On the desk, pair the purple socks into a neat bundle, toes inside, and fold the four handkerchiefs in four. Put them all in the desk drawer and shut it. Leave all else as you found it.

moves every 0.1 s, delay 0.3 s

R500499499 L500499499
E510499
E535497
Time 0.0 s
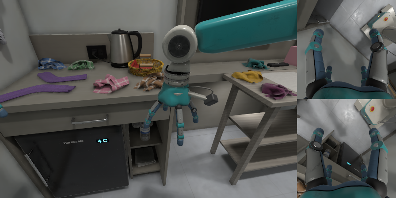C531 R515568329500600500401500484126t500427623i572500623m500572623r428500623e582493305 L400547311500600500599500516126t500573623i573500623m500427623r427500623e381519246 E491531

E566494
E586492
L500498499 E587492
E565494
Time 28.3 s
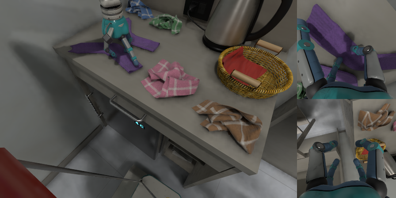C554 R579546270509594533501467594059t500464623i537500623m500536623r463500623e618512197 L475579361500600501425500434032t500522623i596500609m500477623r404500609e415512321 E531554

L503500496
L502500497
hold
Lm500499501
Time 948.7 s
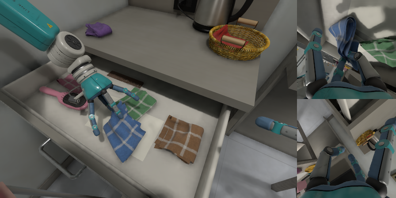C549 R561544269524562575519421559017t500485623i596500609m500515623r404500608e615513200 L479584310557569457454571552000t500504624i575500622m500492628r424500622e405489327 E531549

hold
L500499501
L499500501500499500500
L499501502500498501500
L498502503500498501500
L499503503500498501500
L498503503500498501500
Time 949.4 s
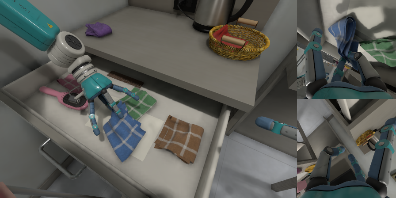C549 R561544269524562575519421559017t500485623i596500609m500515623r404500608e615513200 L479585310558569457453571552000t500504624i575500622m500492628r424500622e405490327 E531549

L498503503500498501500
L498503503501498501500
L498503503501498501500
L498502502500498501500
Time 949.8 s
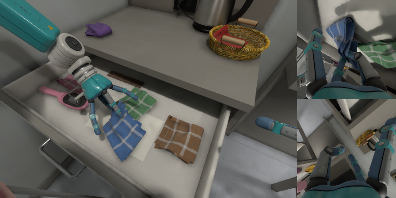C549 R561544269524562575519421559017t500485623i596500609m500515623r404500608e615513200 L478586312558570459450571550000t500504624i575500622m500492628r424500622e405491326 E531549

L498502502500498501500
L498503503500498501500
L498503503500498501500
L498503503500498501500
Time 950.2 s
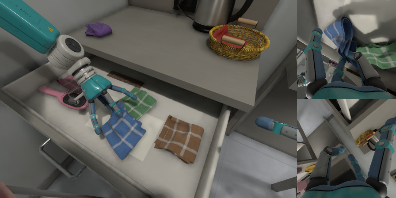C549 R561544269524562575519421559017t500485623i596500609m500515623r404500608e615513200 L477588313558571461448570550000t500504624i575500622m500492628r424500622e405491326 E531549

L498503503500498501500
L498503503500499501500
L498503503500499501500
L498503502500499502500
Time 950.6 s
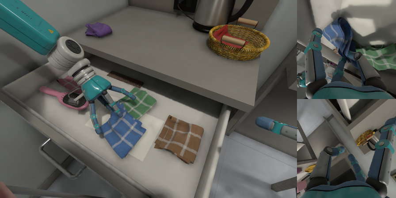C549 R561544269524562575519421559017t500485623i596500609m500515623r404500608e615513200 L477590315558572462445569548000t500504624i575500622m500492628r424500622e405492326 E531549

L498502502500499502500
L499502503500499501500
L498503503500499501500
L498502502500499501500
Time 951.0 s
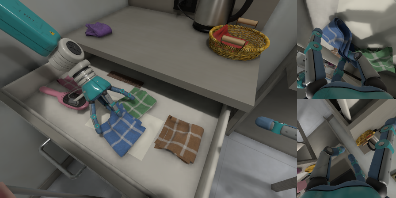C549 R561544269524562575519421559017t500485623i596500609m500515623r404500608e615513200 L476592316557573463443568546000t500504624i575500622m500492628r424500622e405493326 E531549

L499501501
hold
hold
hold
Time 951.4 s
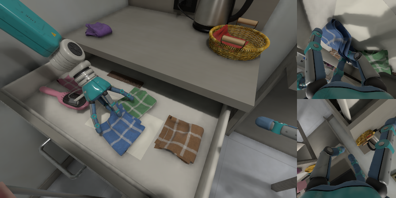C549 R561544269524562575519421559017t500485623i596500609m500515623r404500608e615513200 L475593318557574464441567545000t500504624i575500622m500492628r424500622e406493326 E531549

Lt500488492i504500498m500526486r496500498
Lt500500497i512500494m500509493r488500494
Lt500510499i515500492m500495496r485500491
Lt500511500i516500489m500491495r487500491
Lt500512500i510500492m500488494
Lt500506500i507500494m500491498r495500496
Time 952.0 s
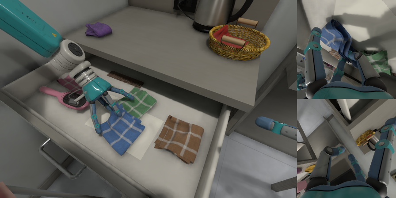C549 R561544269524562575519421559017t500485623i596500609m500515623r404500608e615513200 L475594318557574464441567545000t500505624i579500620m500493628r420500620e406494326 E531549

Lt500501500i503500497m500496500r495500496
Li503500497
Li503500497m500501501
Li502500498r497500497
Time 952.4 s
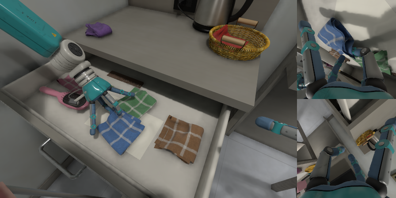C549 R561544269524562575519421559017t500485623i596500609m500515623r404500608e615513200 L475594318557574464441567545019t500517623i593500611m500485621r411500615e406494326 E531549

Lr497500497
hold
Li502500498r498500498
Li502500498r497500498
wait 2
Li504500497r497500497
L500498501r497500497
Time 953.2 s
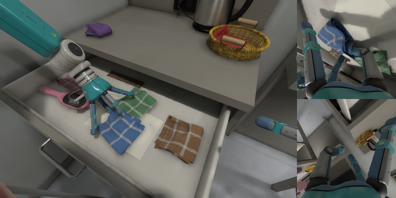C549 R561544269524562575519421559017t500485623i596500609m500515623r404500608e615513200 L475594318557574464441567545018t500516623i591500613m500484623r410500614e406494326 E531549

L500498502r497500497
L501498504i503500497
L502497505i503500497
L502497505500499500500i503500497
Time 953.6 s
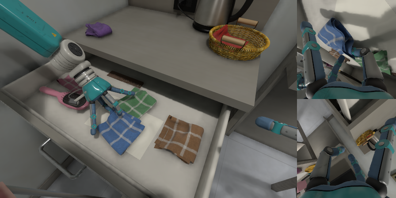C549 R561544269524562575519421559017t500485623i596500609m500515623r404500608e615513200 L475594318557574464441567545018t500516623i592500612m500484623r408500613e406494326 E531549

L501498505i502500498
L500497505
L501497505
L501497505500499500500i502500498
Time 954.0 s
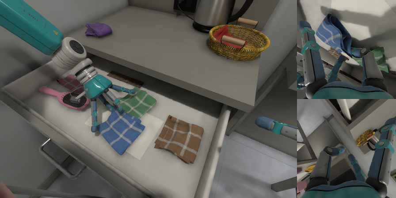C549 R561544269524562575519421559017t500485623i596500609m500515623r404500608e615513200 L476593320557574464441567545018t500516623i593500611m500484623r409500613e407493326 E531549

L501497504500498500500i504500496
L500497505
L500497505500499500500
L500497505500498500500
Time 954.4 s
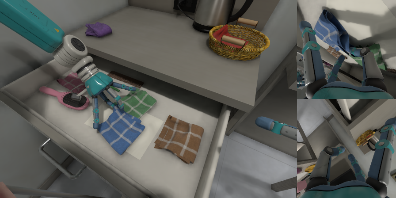C549 R561544269524562575519421559017t500485623i596500609m500515623r404500608e615513200 L476592322557574465440567544018t500516623i592500612m500484623r409500613e407493327 E531549

L500496504
L499497504500499501500
L499497503
L500498502500499500500
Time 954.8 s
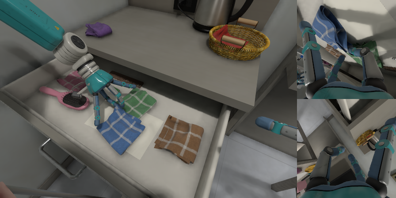C549 R561544269524562575519421559017t500485623i596500609m500515623r404500608e615513200 L477591325558574466439567543018t500516623i592500612m500484623r409500613e407492327 E531549

hold
hold
hold
L499498500
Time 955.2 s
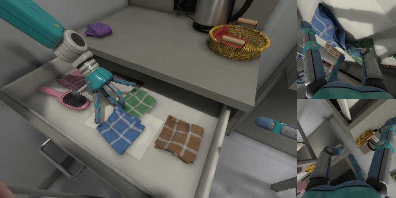C549 R561544269524562575519421559017t500485623i596500609m500515623r404500608e615513200 L477591326558575467438567542018t500516623i592500612m500484623r409500613e407492327 E531549

L497498502
L496497503
L496497503
L496497503
L496498503
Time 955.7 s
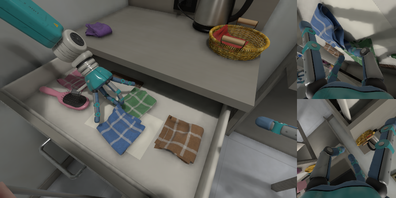C549 R561544269524562575519421559017t500485623i596500609m500515623r404500608e615513200 L476591327558575467438567542018t500516623i592500612m500484623r409500613e407491327 E531549

L496497503499499500500
L496497503
L495497503
L495497503
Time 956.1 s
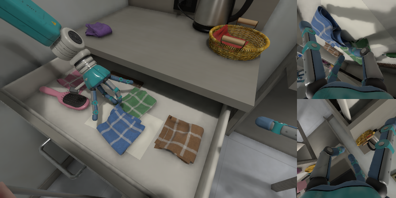C549 R561544269524562575519421559017t500485623i596500609m500515623r404500608e615513200 L474590328558574467438567541018t500516623i592500612m500484623r409500613e406491327 E531549

L495496503500499500500
L496496503
L496496502500498500500
L496497502
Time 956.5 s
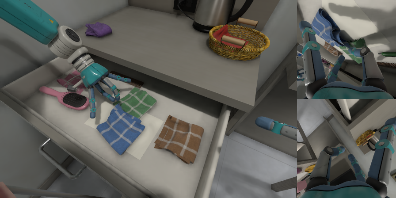C549 R561544269524562575519421559017t500485623i596500609m500515623r404500608e615513200 L472589330558574467438567540018t500516623i592500612m500484623r409500613e405490326 E531549

L495497501500498500500
L495496502500497500500
L495495502500497500500
L496495501500498500500
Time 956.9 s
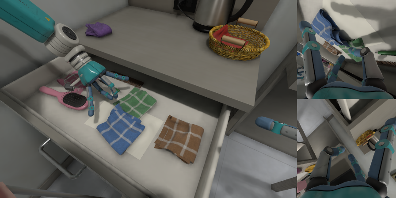C549 R561544269524562575519421559017t500485623i596500609m500515623r404500608e615513200 L470588331559574468437567539018t500516623i592500612m500484623r409500613e403489326 E531549

L496496501500498500500
L495496501500498500500
L495495501500498500500
L496495501500497500500
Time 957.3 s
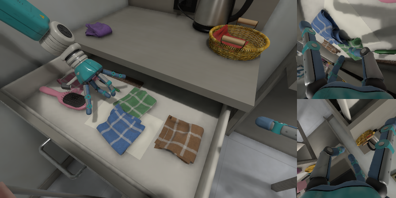C549 R561544269524562575519421559017t500485623i596500609m500515623r404500608e615513200 L469586332560574471435567536018t500516623i592500612m500484623r409500613e401488325 E531549

L496495501
L496495501500498500500
L496495501500498500500
L496495500500498500500
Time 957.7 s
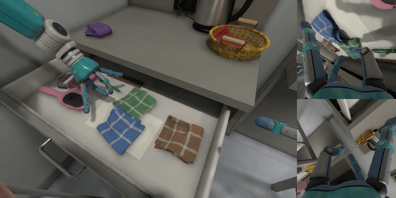C549 R561544269524562575519421559017t500485623i596500609m500515623r404500608e615513200 L466585333561574473434567534018t500516623i592500612m500484623r409500613e399486325 E531549

L496494500500498500500
L496494500500497500500
L496495500
L496495500500498500500
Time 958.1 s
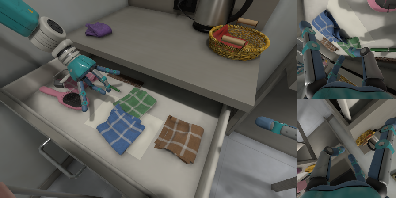C549 R561544269524562575519421559017t500485623i596500609m500515623r404500608e615513200 L465583333562574475433567532018t500516623i592500612m500484623r409500613e397484324 E531549

L496495500500498500500
L496495500500498500500
L496494499500498500500
L496494499500498500500
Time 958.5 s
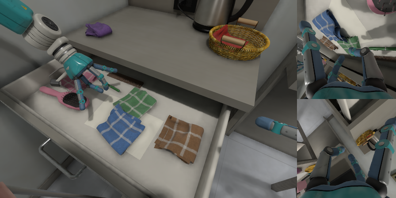C549 R561544269524562575519421559017t500485623i596500609m500515623r404500608e615513200 L463581334563574477432567530018t500516623i592500612m500484623r409500613e394482323 E531549

L496495499499498500500
L496495499499498500500
L497494499500498500500
L498496500
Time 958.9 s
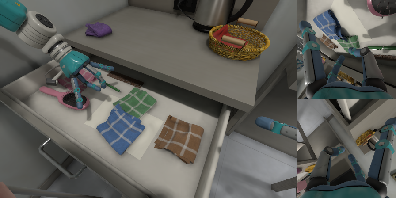C549 R561544269524562575519421559017t500485623i596500609m500515623r404500608e615513200 L462579334563574479431567527018t500516623i592500612m500484623r409500613e392480322 E531549

L499498500
hold
hold
L502499497
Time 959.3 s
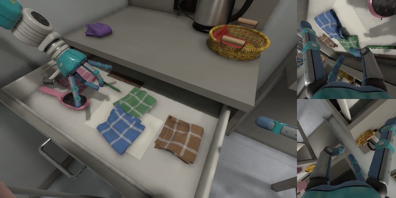C549 R561544269524561575519421559017t500485623i596500609m500515623r404500608e615513200 L460578334564574480430567525018t500516623i592500612m500484623r409500613e391479322 E531549

L505499495500501501500
L507500492501502502500
L509501490501503502500
L510502488500503502500
L510503488500503502500
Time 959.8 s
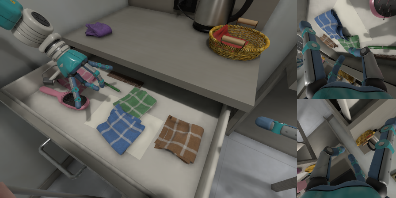C549 R561544269524562575519421559017t500485623i596500609m500515623r404500608e615513200 L461578333563575480430566526018t500516623i592500612m500484623r409500613e392479322 E531549

L510504488501504502500
L510504488501504503500
L509505487500504503500
L509505488500503502500
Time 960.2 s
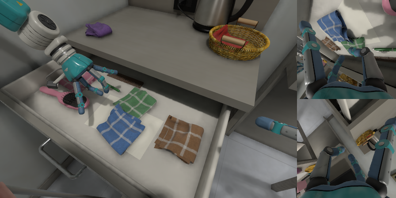C549 R561544269524562575519421559017t500485623i596500609m500515623r404500608e615513200 L465580328560577477429564529018t500516623i592500612m500484623r409500613e395479325 E531549

L508506488501503502500
L508506488501503503500
L508506488500502502500
L507507489
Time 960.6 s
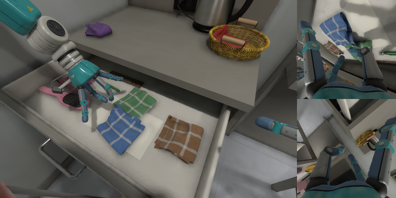C549 R561544269524562575519421559017t500485623i596500609m500515623r404500608e615513200 L469582323556579475428561533018t500516623i592500612m500484623r409500613e401479328 E531549

L505508489
L505507490
L504506492
L502504495
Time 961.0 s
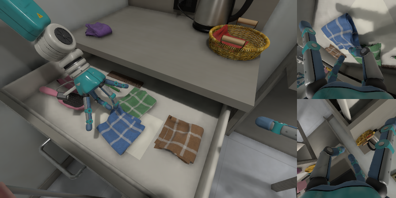C549 R561544269524562575519421559017t500485623i596500609m500515623r404500608e615513200 L473586317553581473428559536018t500516623i592500612m500484623r409500613e407481330 E531549

L501502497
hold
hold
hold
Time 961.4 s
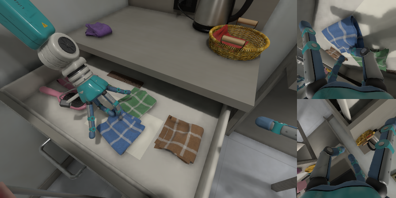C549 R561544269524562575519421559017t500485623i596500609m500515623r404500608e615513200 L475589314553581474428559536018t500516623i592500612m500484623r409500613e409484330 E531549

hold
L500500500
L500502500
L500504499500501500500
L499504499
L500504500
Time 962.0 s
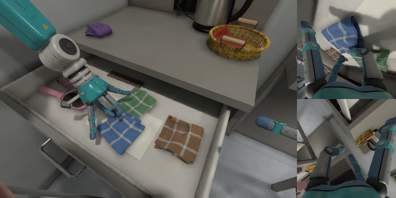C549 R561544269524562575519421559017t500485623i596500609m500515623r404500608e615513200 L475590314553581474428559536018t500516623i592500612m500484623r409500613e409485330 E531549

L500505500
L500505500
L500504500
L500503501
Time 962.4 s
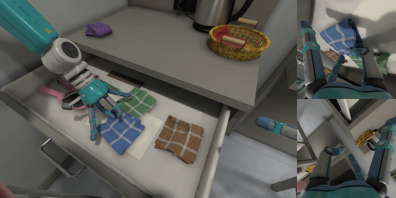C549 R561544269524562575519421559017t500485623i596500609m500515623r404500608e615513200 L475592314553581473428559537018t500516623i592500612m500484623r409500613e409487329 E531549

L500502501
L500502501
L499502500
L499501500
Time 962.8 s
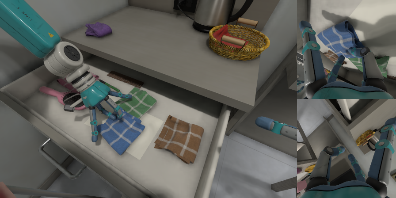C549 R561544269524562575519421559017t500485623i596500609m500515623r404500608e615513200 L475594314553581473428559537018t500516623i592500612m500484623r409500613e409489329 E531549

L500500501
L500500501
L500499501
L500499502
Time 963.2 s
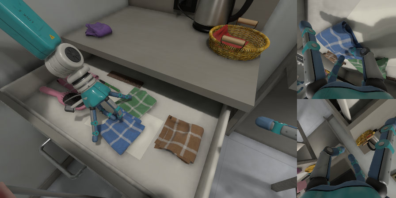C549 R561544269524562575519421559017t500485623i596500609m500515623r404500608e615513200 L475595314553581473428559537018t500516623i592500612m500484623r409500613e409490328 E531549

L500499503501500500500
L500499504
L500498505
L500499504
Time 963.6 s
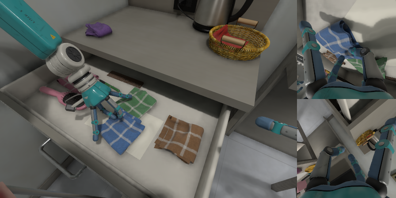C549 R561544269524562575519421559017t500485623i596500609m500515623r404500608e615513200 L475596315553581473428559537018t500516623i592500612m500484623r409500613e410490328 E531549

L500499504
L500499503
hold
hold
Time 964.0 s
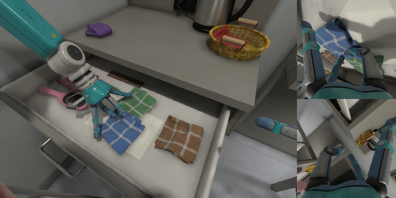C549 R561544269524562575519421559017t500485623i596500609m500515623r404500608e615513200 L475596317553581474428559537018t500516623i592500612m500484623r409500613e410490328 E531549

hold
L499493500
L499487500
L498483501500499500500
L496480502500496500500
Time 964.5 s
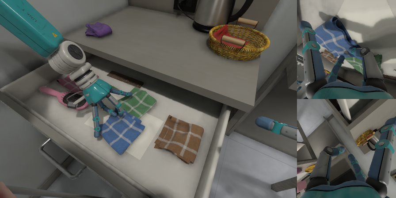C549 R561544269524562575519421559017t500485623i596500609m500515623r404500608e615513200 L475596318553581474428559537018t500516623i592500612m500484623r409500613e410490328 E531549

L493478504499492499500
L490477507499489498500
L486478510499488497500
L484478512499488497500
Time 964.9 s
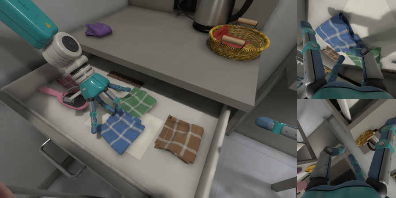C549 R561544269524562575519421559017t500485623i596500609m500515623r404500608e615513200 L474590319553581474428559536018t500516623i592500612m500484623r409500613e408484330 E531549

L483479513499488498500
L484481513500488498500
L485482512500488498500
L487483510500487498500
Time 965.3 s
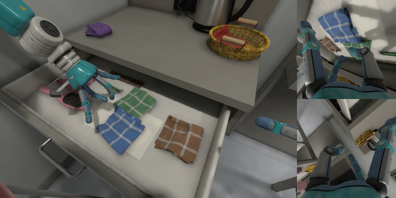C549 R561544269524562575519421559017t500485623i596500609m500515623r404500608e615513200 L469580323560579484424562521018t500516623i592500612m500484623r409500613e397477326 E531549

L490484509500487497500
L490484509500487497500
L490484510500487498500
L491485510501486498500
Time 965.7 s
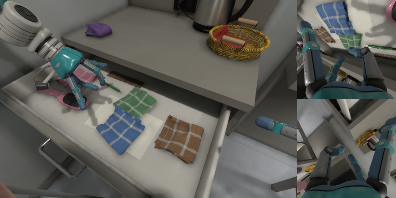C549 R561544269524562575519421559017t500485623i596500609m500515623r404500608e615513200 L462572329564577495423564506018t500516623i592500612m500484623r409500613e387472320 E531549

L492486509501486498500
L492487509500487498500
L493487509500487498500
L494488509501487498500
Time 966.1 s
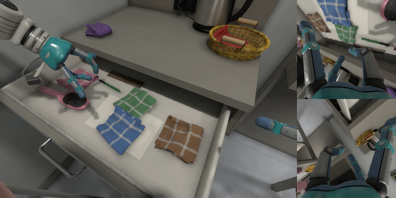C549 R561544269524562575519421559017t500485623i596500609m500515623r404500608e615513200 L458565334566574509426567491018t500516623i592500612m500484623r409500613e380469314 E531549

L495489509501487498500
L495491507501489499500
L497493506500491499500
L498495504500493499500
